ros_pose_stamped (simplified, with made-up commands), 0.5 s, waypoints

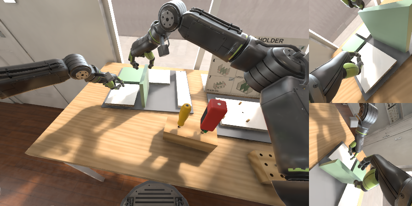R 562 50 196, 36 -3 -93, 9 100 0, 42, tips 15 19 124, 23 75 125, 6 76 125, -10 40 66, -21 39 60. L 541 206 61, 0 0 -100, -94 34 0, 0, tips 33 -78 95, 29 -110 121, 5 -40 64, -10 -37 59, -22 -37 55. Base. Head 0 47. Camera 102 1 454, 68 0 -73, 0 -100 0
right_pose: {position: {x: 0.5618, y: 0.0504, z: 0.1964}, orientation: {x: 0.044, y: 0.982, z: -0.008, w: 0.182}}
right_gripper: {position: 0.0416}
right_thumb: {thumb_x: 0.0153, thumb_y: 0.0188, thumb_z: 0.1239}
right_index: {index_x: 0.0233, index_y: 0.0751, index_z: 0.1253}
right_middle: {middle_x: 0.0060, middle_y: 0.0755, middle_z: 0.1249}
right_ring: {ring_x: -0.0099, ring_y: 0.0401, ring_z: 0.0662}
right_little: {little_x: -0.0214, little_y: 0.0392, little_z: 0.0596}
left_pose: {position: {x: 0.5406, y: 0.2063, z: 0.0608}, orientation: {x: -0.573, y: 0.820, z: 0.000, w: 0.002}}
left_gripper: {position: 0.0000}
left_thumb: {thumb_x: 0.0327, thumb_y: -0.0781, thumb_z: 0.0945}
left_index: {index_x: 0.0288, index_y: -0.1098, index_z: 0.1215}
left_middle: {middle_x: 0.0054, middle_y: -0.0398, middle_z: 0.0638}
left_ring: {ring_x: -0.0099, ring_y: -0.0372, ring_z: 0.0591}
left_little: {little_x: -0.0218, little_y: -0.0373, little_z: 0.0547}
base: {forward: 0.0000, left: 0.0000, turn_left: 0.000}
head: {pan: 0.001, tilt: 0.823}

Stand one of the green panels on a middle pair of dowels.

right_pose: {position: {x: 0.5616, y: 0.0522, z: 0.1354}, orientation: {x: 0.047, y: 0.983, z: -0.009, w: 0.180}}
right_gripper: {position: 0.0419}
right_thumb: {thumb_x: 0.0155, thumb_y: 0.0185, thumb_z: 0.1240}
right_index: {index_x: 0.0232, index_y: 0.0753, index_z: 0.1253}
right_middle: {middle_x: 0.0059, middle_y: 0.0757, middle_z: 0.1249}
right_ring: {ring_x: -0.0099, ring_y: 0.0402, ring_z: 0.0663}
right_little: {little_x: -0.0211, little_y: 0.0393, little_z: 0.0601}
left_pose: {position: {x: 0.5406, y: 0.2061, z: 0.0601}, orientation: {x: -0.573, y: 0.820, z: 0.001, w: 0.001}}
left_thumb: {thumb_x: 0.0326, thumb_y: -0.0785, thumb_z: 0.0944}
left_index: {index_x: 0.0285, index_y: -0.1102, index_z: 0.1212}
left_middle: {middle_x: 0.0054, middle_y: -0.0399, middle_z: 0.0637}
left_ring: {ring_x: -0.0095, ring_y: -0.0377, ring_z: 0.0595}
left_little: {little_x: -0.0216, little_y: -0.0373, little_z: 0.0547}
base: {forward: 0.0001, left: 0.0000, turn_left: 0.000}
head: {pan: -0.001, tilt: 0.822}
